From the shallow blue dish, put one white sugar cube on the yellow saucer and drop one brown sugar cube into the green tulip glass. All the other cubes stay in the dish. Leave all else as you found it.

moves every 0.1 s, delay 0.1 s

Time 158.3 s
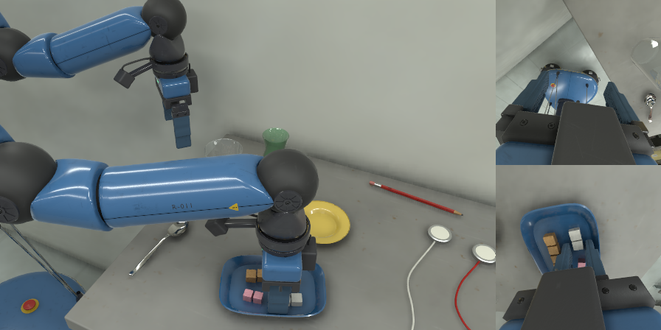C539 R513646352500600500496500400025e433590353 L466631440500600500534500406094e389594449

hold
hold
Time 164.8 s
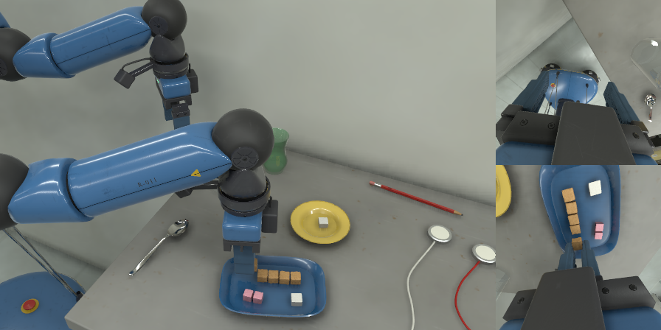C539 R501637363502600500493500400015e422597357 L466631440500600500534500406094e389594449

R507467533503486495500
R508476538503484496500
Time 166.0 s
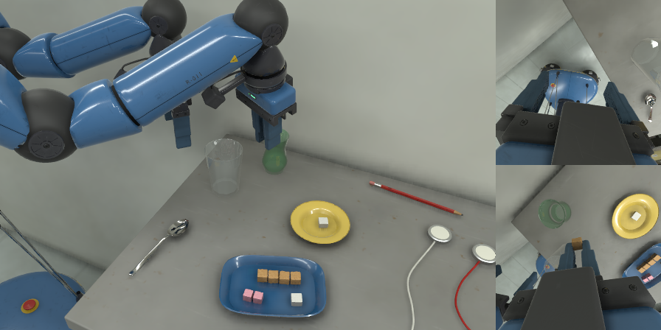C539 R511618416508598518565509425015e435585376 L466631440500600500534500406094e389594449

R507506535503486495500
R505509526502489496500
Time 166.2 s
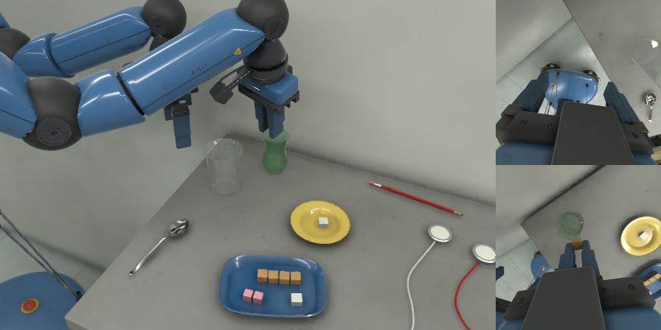C539 R512619424510597521574507433015e436582379 L466631440500600500534500406094e389594449

R502507513501494497500
R501502504
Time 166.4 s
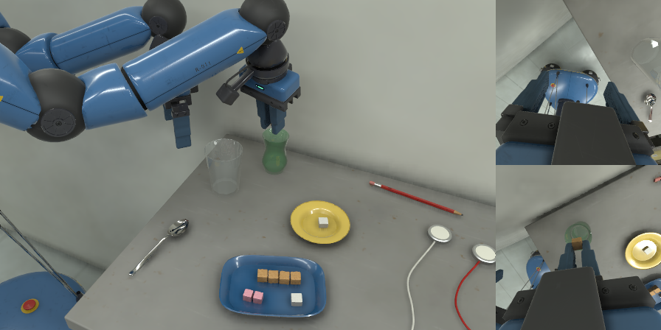C539 R513621429510597523579506439015e437581382 L466631440500600500534500406094e389594449

hold
hold
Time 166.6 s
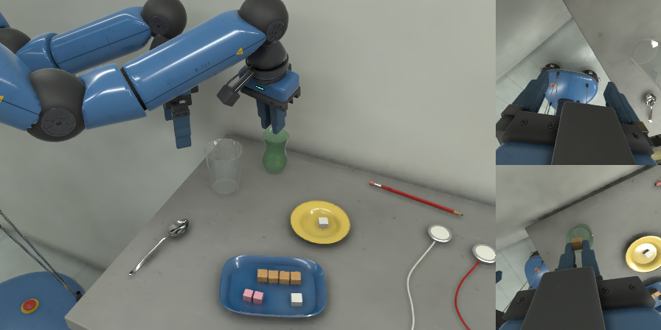C539 R513621430511597523579506439015e436581382 L466631440500600500534500406094e389594449

hold
hold
R499506499500500501500
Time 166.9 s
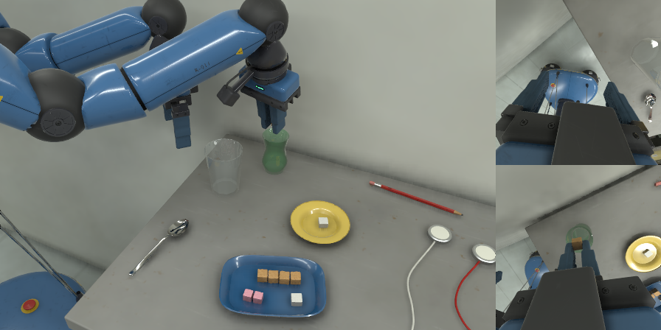C539 R513621430511597523579506439015e436581382 L466631440500600500534500406094e389594449

R499510499500500501519
R499508499
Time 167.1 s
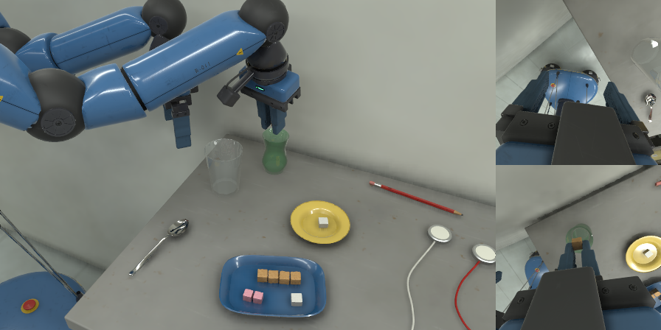C539 R513622430510597523579506439015e436581382 L466631440500600500534500406094e389594449

R500502500
hold
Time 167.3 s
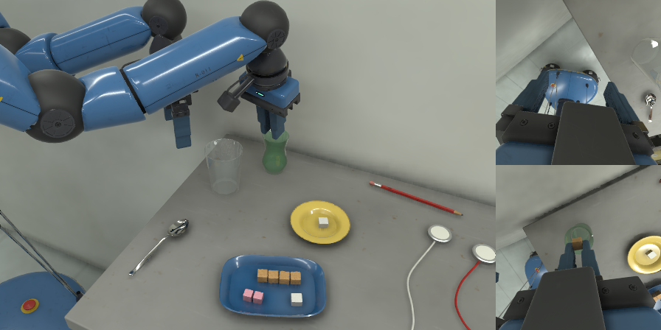C539 R513624429510597523579507439015e436581382 L466631440500600500534500406094e389594449

hold
hold
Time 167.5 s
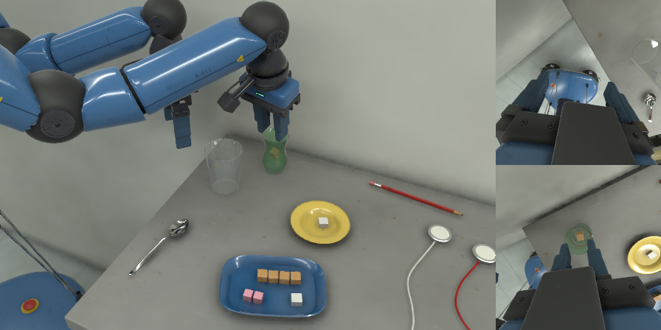C539 R513624429510597523579506439034e436581382 L466631440500600500534500406094e389594449

hold
hold
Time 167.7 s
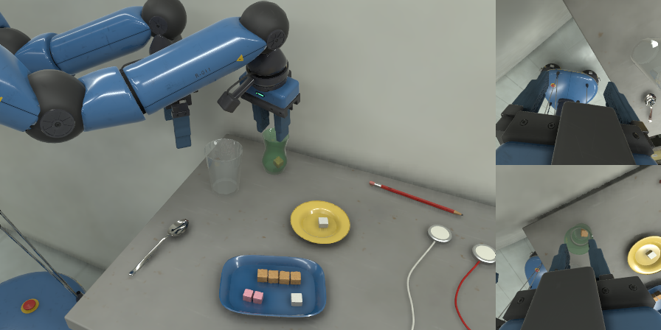C539 R513624429510597523579506439034e436581382 L466631440500600500534500406094e389594449

hold
hold
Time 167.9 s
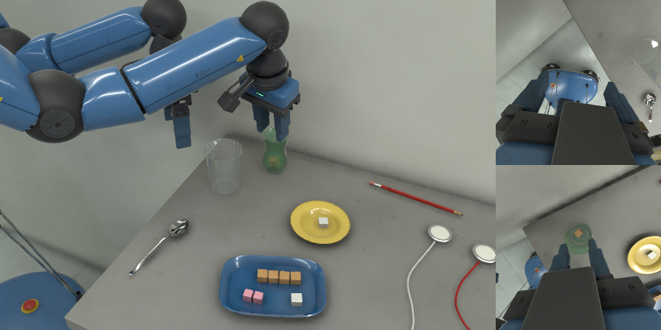C539 R513624429510597523579506439034e436581382 L466631440500600500534500406094e389594449

R499488499500500500540
R499476496500500500540
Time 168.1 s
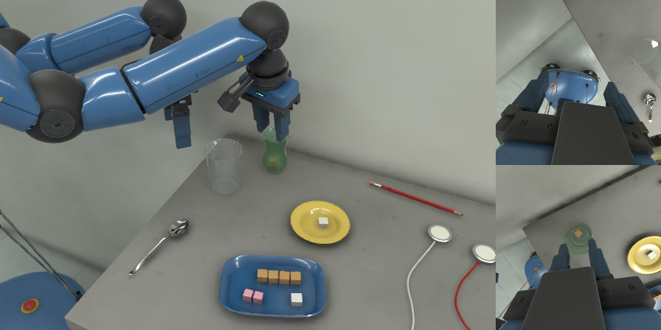C539 R513624429510597523579506439034e436581382 L466631440500600500534500406094e389594449

R499469487500500500540
R497467478500500500540
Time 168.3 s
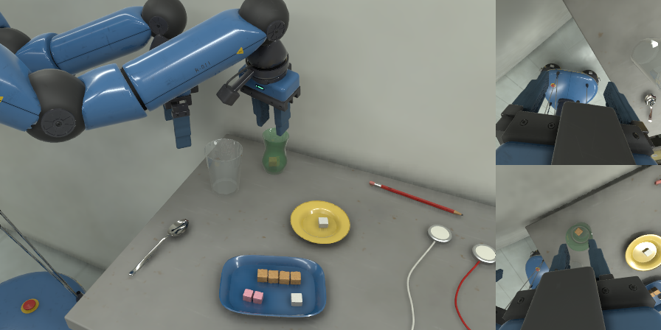C539 R513619429510597523579506439034e437581382 L466631440500600500534500406094e389594449

R497473476500500500540
R497481479500500500533
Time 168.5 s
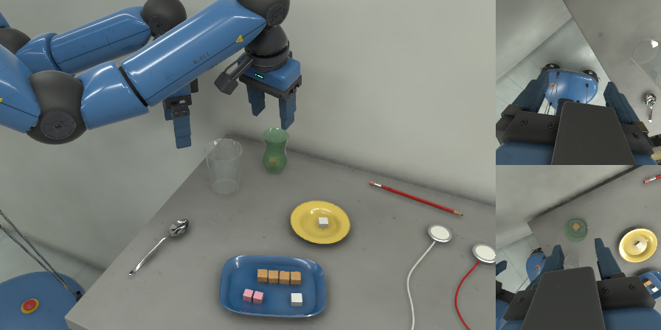C539 R513612424511597523579506439060e437581380 L466631440500600500534500406094e389594449

R498491487
R499497496500500501500
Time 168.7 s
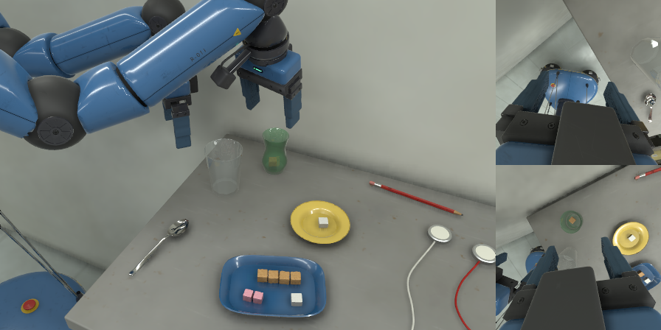C539 R512607419511597524579506439074e437581378 L466631440500600500534500406094e389594449

hold
hold
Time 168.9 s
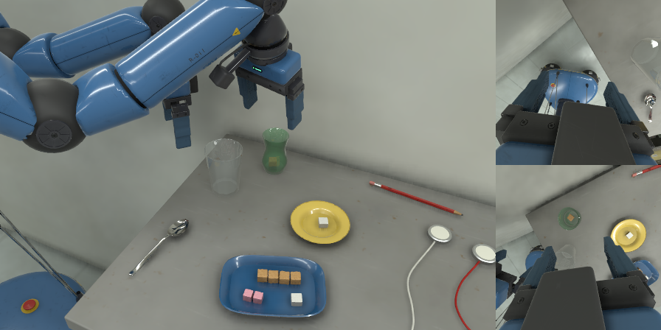C539 R512606418510597524579506439089e437582377 L466631440500600500534500406094e389594449

hold
hold
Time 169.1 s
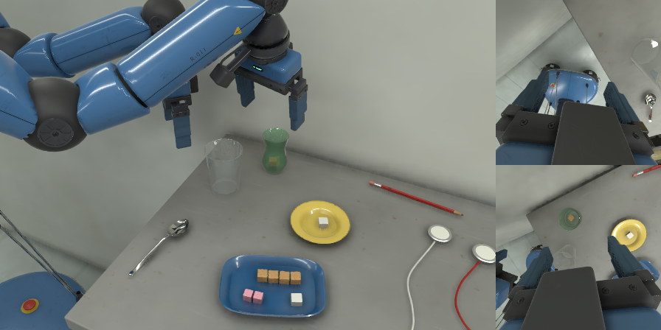C539 R512606418510597524579507439093e438581378 L466631440500600500534500406094e389594449

hold
R500500500
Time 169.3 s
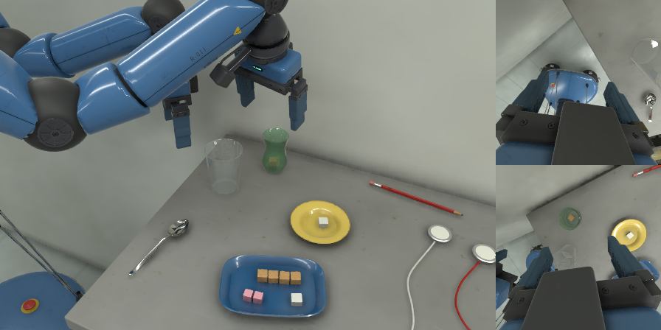C539 R512606418510597524579507439093e438581378 L466631440500600500534500406094e389594449

hold
hold
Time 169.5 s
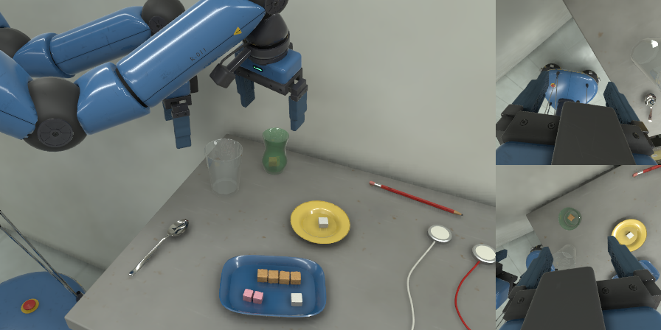C539 R512607418510597524579507439093e438581378 L466631440500600500534500406094e389594449

hold
hold
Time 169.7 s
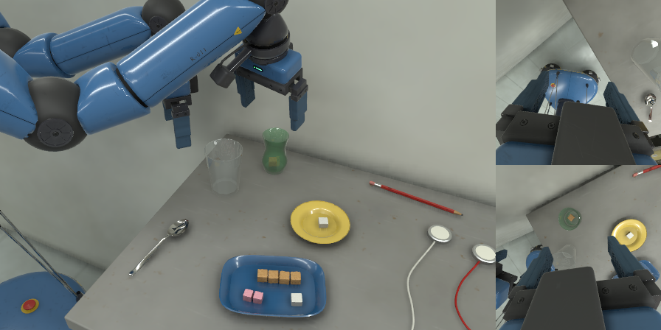C539 R512607418510597524579507439093e438581378 L466631440500600500534500406094e389594449

hold
hold
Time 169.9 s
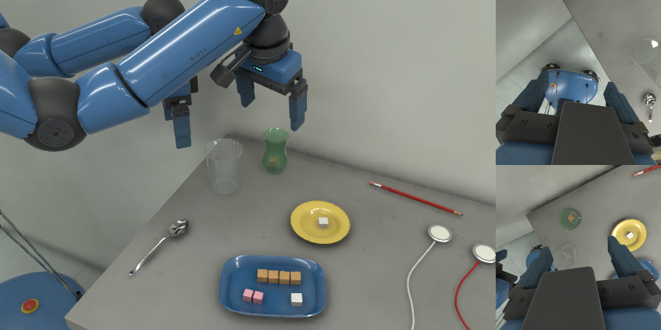C539 R512607418510597524579507439093e438581378 L466631440500600500534500406094e389594449

done
